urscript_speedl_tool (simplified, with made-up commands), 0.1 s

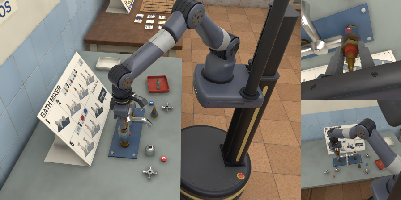R -88 768 732, 0 100 1, -10 1 -100, 29. Base. Camera 1732, 1 66 75, 100 -2 0

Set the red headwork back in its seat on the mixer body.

speedl(in_tool([0.000, -0.001, 0.036, 0.00, 0.00, 0.00]), a=5)
rq_move(255)
set_base([0.000, 0.000, 0.00])
